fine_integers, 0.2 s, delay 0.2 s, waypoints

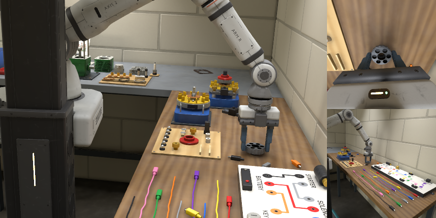R -10 -599 16, 0 0 -100, -5 -100 0, 59. Base. Camera -1195 -299 473, 96 -2 -28, -1 -100 4
-1028,-59897,1646,31390,-795,-20,5946,0,0,0

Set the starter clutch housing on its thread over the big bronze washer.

673,-59159,3825,31420,-820,3,4746,-11,-3,2
